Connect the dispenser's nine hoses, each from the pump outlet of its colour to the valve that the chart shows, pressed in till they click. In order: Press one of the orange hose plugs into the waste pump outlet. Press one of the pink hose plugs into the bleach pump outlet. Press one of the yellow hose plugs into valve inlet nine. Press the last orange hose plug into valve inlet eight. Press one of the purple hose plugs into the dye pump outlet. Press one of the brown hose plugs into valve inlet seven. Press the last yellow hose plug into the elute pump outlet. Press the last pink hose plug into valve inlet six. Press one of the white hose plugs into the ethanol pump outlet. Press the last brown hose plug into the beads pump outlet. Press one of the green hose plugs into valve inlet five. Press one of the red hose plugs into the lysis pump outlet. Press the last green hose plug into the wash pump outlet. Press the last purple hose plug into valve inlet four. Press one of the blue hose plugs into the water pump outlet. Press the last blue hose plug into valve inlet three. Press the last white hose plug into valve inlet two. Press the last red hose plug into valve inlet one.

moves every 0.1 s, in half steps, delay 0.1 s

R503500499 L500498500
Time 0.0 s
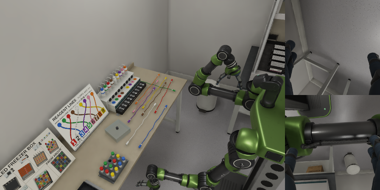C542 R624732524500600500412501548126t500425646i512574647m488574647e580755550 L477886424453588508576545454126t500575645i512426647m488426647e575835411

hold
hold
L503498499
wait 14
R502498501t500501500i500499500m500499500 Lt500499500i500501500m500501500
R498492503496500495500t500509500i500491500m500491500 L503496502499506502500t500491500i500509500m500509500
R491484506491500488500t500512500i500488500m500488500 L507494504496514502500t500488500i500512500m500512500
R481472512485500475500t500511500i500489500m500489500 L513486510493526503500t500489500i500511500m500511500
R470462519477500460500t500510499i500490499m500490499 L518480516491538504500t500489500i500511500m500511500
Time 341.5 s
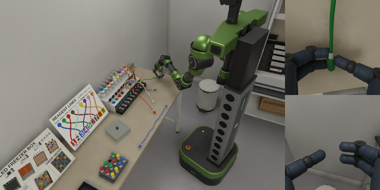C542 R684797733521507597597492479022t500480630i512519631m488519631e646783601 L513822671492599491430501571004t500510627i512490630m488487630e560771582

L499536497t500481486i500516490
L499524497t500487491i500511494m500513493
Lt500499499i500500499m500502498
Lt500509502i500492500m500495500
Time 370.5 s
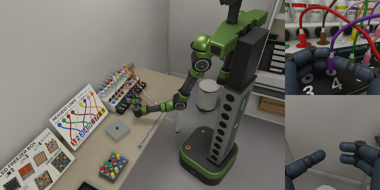C542 R684797733521506597597492479022t500480630i512519631m488519631e646783601 L444811601435503576576507565003t500508624i512489631m488487632e548779540

L496510507
L498510503
L500510500
L501514498
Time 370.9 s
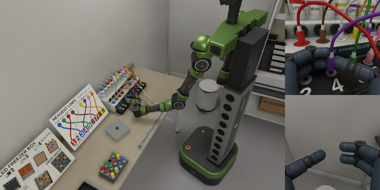C542 R684797733521506597597492479022t500480630i512519631m488519631e646783601 L443813602435503576576507565003t500508624i512489631m488487632e546779540

L503518499
L503526499
L503532499
L503538499
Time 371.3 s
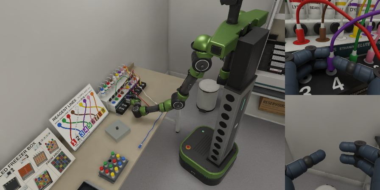C542 R684797733521506597597492479022t500480630i512519631m488519631e646783601 L443814602435502576576507565003t500508624i512489631m488487632e544778540

L503540499
hold
L500530500
L501518498
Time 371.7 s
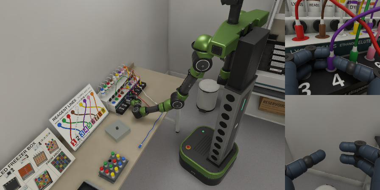C542 R684797733521506597597492479022t500480630i512519631m488519631e646783601 L443816602435502576576508564003t500508624i512489631m488487632e542777540

L501506498
L503498499
L503494499
L503492499
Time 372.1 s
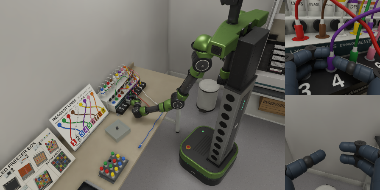C542 R684797733521506597597492479022t500480630i512519631m488519631e646783601 L443816602435503576576507565003t500508624i512489631m488487632e544778540

hold
hold
hold
hold
Lt500487492i500516489m500518488
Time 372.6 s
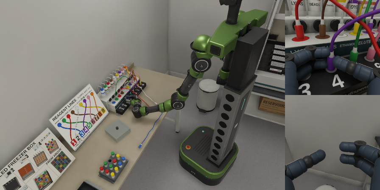C542 R683797733521506597597492479022t500480630i512519631m488519631e646783601 L443815602435503576576507565003t500508624i512489631m488487632e545779540

Lt500496498i500507494m500509493
Lt500507505i500496499m500498498
Lt500512506i500492500m500494499
Lt500513506i500492500m500494499
L503500499t500510504m500494500
Lt500503501i500498500m500498500
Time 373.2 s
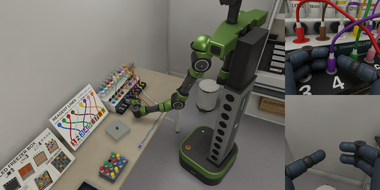C542 R684797733521506597597492479022t500480630i512519631m488519631e646783601 L443814602435503576576507565018t500518629i512483631m488483631e545778540

Lt500499500
L502500497t500498499
L507498492
L511492486
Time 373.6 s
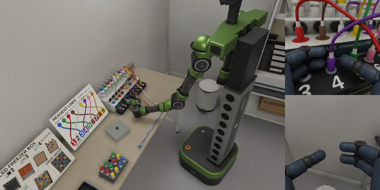C542 R683797733521506597597492479022t500480630i512519631m488519631e646783601 L443815602435503576576507565023t500521630i512481631m488481631e545778540

L517484475
L524472461
L532460447
L540446433
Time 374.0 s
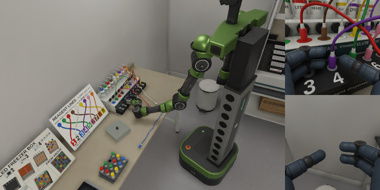C542 R684797733521506597597492479022t500480630i512519631m488519631e646783601 L445813599435503576576507565022t500520629i512481631m488481631e548780539

L546436425501500503500
L555432428496500507500
L566436442489504514500
L577446465481506524500
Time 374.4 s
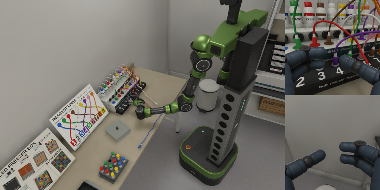C542 R684797733521506597597492479022t500480630i512519631m488519631e646783601 L451804588435503576576508565022t500520629i512481631m488481631e558782536

L590458491472510535500
L602470517465516546500
L612480540460522555500
L617488554457528560500
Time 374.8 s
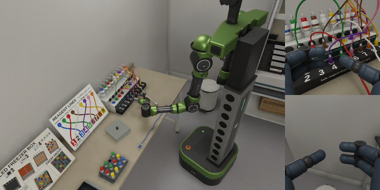C542 R684797733521506597597492479022t500480630i512519631m488519631e646783601 L465797585438503579576529559022t500520629i512481631m488481631e572784536

L619492563454534561500
L618494564455538562500
L617496566455542562500
L614498567458546561500
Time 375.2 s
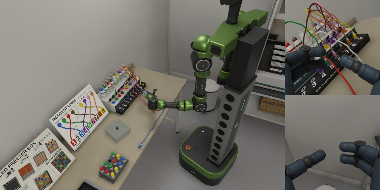C542 R684797733521506597597492479022t500480630i512519631m488519631e646783601 L483795595451505587568565535022t500520629i512481631m488481631e585784536

L611498567461550561500
L609498566465554558500
L607500567466558556500
L603500565469560556500
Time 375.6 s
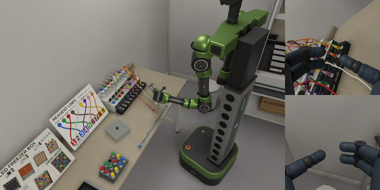C542 R684797733521506597597492479022t500480630i512519631m488519631e646783601 L502795606472512595546589502022t500520629i512481631m488481631e593783533

L602500564471562555500
L597500564474562554500
L595500563477564554500
L594502564480564553500
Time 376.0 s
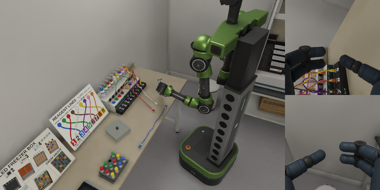C542 R684797733521506597597492479022t500480630i512519631m488519631e646783601 L519796616498524597513596476022t500520629i512481631m488481631e593782529

L593502563482566552500
L593502563484566553500
L590502564484566553500
L589504566486566554500
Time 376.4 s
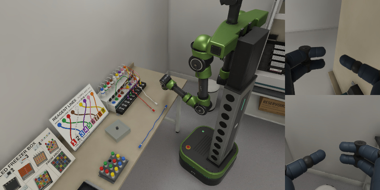C542 R684797733521506597597492479022t500480630i512519631m488519631e646783601 L534797627523538590475591468022t500520629i512481631m488481631e588783527

L589504566487566553500
L588504567488566554500
L589504570488566554500
L589506573488566554500
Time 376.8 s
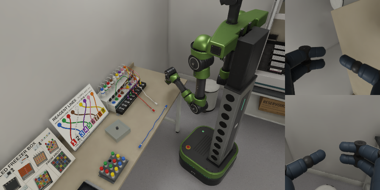C542 R684797733521507597597492479022t500480630i512519631m488519631e646783601 L549798637540554574439576477022t500520629i512481631m488481631e581784531

L588506574488566554500
L590508576486566554500
L590510576485564556500
L591512578484562558500
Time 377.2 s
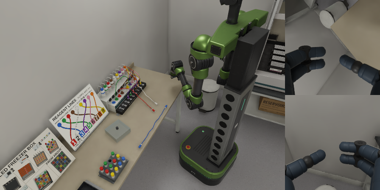C542 R684797733521507597597492479022t500480630i512519631m488519631e646783601 L563800649544571554415553500022t500520629i512481631m488481631e575784542

L589512577482560557500
L587512576479558558500
L585514572477556556500
L577512563477550554500
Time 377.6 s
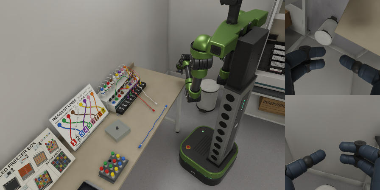C542 R684797733521507597597492479022t500480630i512519631m488519631e646783601 L577803661534589532407525527022t500520629i512481631m488481631e576782558

L567510552478542548500
L552504538482532538500
L537502525486522527500
L522500513492514516500
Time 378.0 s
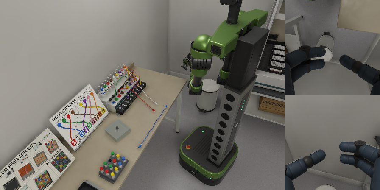C542 R684798733521507597597492479022t500480630i512519631m488519631e646783601 L587805670513598514413505548022t500520629i512481631m488481631e583777572

hold
hold
hold
hold
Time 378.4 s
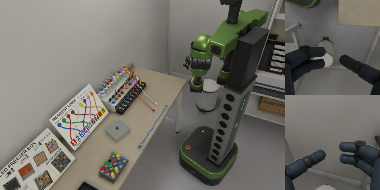C542 R684797733521507597597492479022t500480630i512519631m488519631e646783601 L590805672507599510415501553022t500520629i512481631m488481631e585775576

B500502500
B498508501
L499498497500500500500 B497517501
B495527502
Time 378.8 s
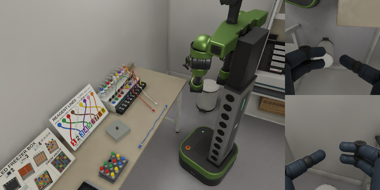C542 R683798732521507597598492479022t500480630i512519631m488519631e645783600 L589805670507599510415501553022t500520629i512481631m488481631e584775575

B493536503
B491543504
B490550504
B489556504
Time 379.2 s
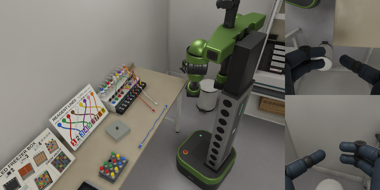C542 R671797718520506598598492480022t500480630i512519631m488519631e637783587 L578805656507599510415501552022t500520629i512481631m488481631e576776562

B488560505
B488564505
B487567505
B487568505
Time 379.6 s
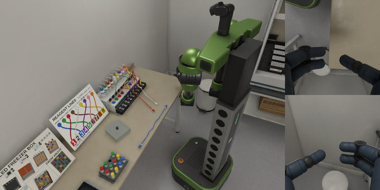C542 R654798696519507598598492482022t500480630i512519631m488519631e622783566 L562805632507599510414501551022t500520629i512481631m488481631e561775539

B486568506
B487567506
B487565505
B488561505
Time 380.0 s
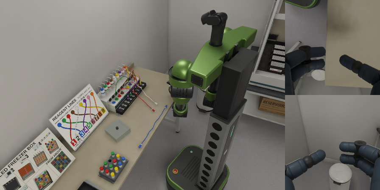C542 R635797671517506598598492483022t500480630i512519631m488519631e605783540 L544805606507599510413501550022t500520629i512481631m488481631e545775513

B489556505
B490551504
B491544503
B493536503
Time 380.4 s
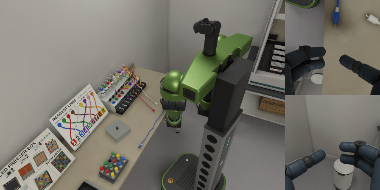C542 R621797651516506598598492484022t500480630i512519631m488519631e592783519 L530805584507599510413501549022t500520629i512481631m488481631e532775491

B495528503
B496520502
B498510501
hold
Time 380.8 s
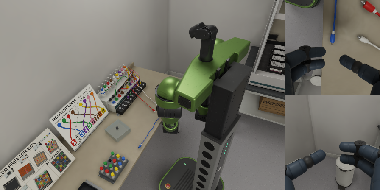C542 R613797641515506599599492485022t500480630i512519631m488519631e585783508 L524805574507599511412501548022t500520629i512481631m488481631e525775479

hold
L503506502 B500500500
L503514499
L500526496
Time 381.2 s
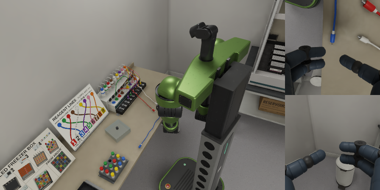C542 R614798642515507599599492485022t500480630i512519631m488519631e585783507 L524806575506599510412501548022t500520629i512481631m488481631e525775479

L500540496500502500500
L503550499
L503552499
L503544499
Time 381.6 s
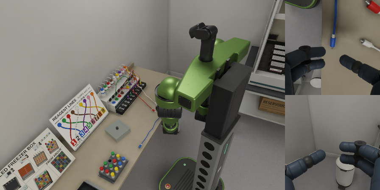C542 R614797641515507599599492485022t500480630i512519631m488519631e584783507 L524812575506599510413501549022t500520629i512481631m488481631e525776477

L502534497
L500520496
hold
hold
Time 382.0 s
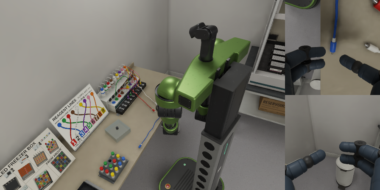C542 R614797642515507599599492485022t500480630i512519631m488519631e584783507 L525817575506599510413501549022t500520629i512481631m488481631e525776476

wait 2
L499504497
L498510499
L498524499501502498500
L500536500
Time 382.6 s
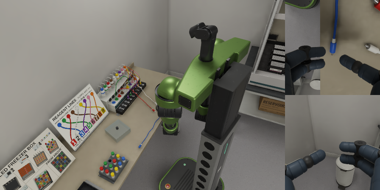C542 R614797642515507599599492485022t500480630i512519631m488519631e584783507 L524818575506599510413501549022t500520629i512481631m488481631e525776476

L499544497
L501544498
L499540497
L501536498
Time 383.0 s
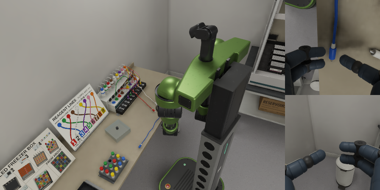C542 R614797642515507599599492485022t500480630i512519631m488519631e584783507 L524825575507599510413501550022t500520629i512481631m488481631e524777475

L499530497
L499526497
hold
hold
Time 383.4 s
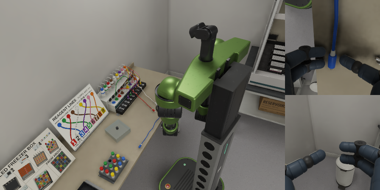C542 R614797642515507599599492485022t500480630i512519631m488519631e584783507 L524830575507599510413501550021t500520629i512481630m488481631e524777475

L502512497500500500500t500497501i500504501m500505500
hold
Li500504501m500505500
Lt500497502i500504501m500505500
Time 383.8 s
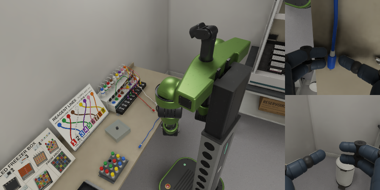C542 R614797642515507599599492485022t500480630i512519631m488519631e584783507 L524830575507599511413500549016t500517628i512484629m488484631e524777475

Lt500497502i500504501m500505500
Lm500505500
Lt500502502i500504502m500500499
Lt500498499i500502500m500504498
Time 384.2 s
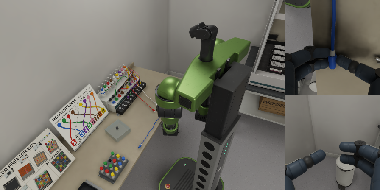C542 R614797642515507599599492485022t500480630i512519631m488519631e584783507 L524830576507599511413500549009t500514628i512488630m488488631e524777475

Lt500489493i500508496m500510494
Lt500481486i500513492m500516490
Lt500480485i500515491m500518489
Lm500517489
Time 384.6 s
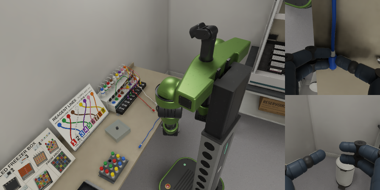C542 R614797642515507599599492485022t500480630i512519631m488519631e584783507 L525830575507599511413501549005t500512626i512490628m488489630e524777475

L499502495t500483488
L499492495
L498480496
L498468496
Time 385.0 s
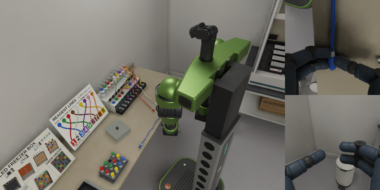C542 R614798642515507599599492485022t500480630i512519631m488519631e584783507 L525830575507599510413501549004t500511625i512490628m488489630e524777475

L499458497
L500454496t500484490i500514492m500516490
L501456498t500487493i500511494m500514492
L501464498t500489494i500510495m500513493
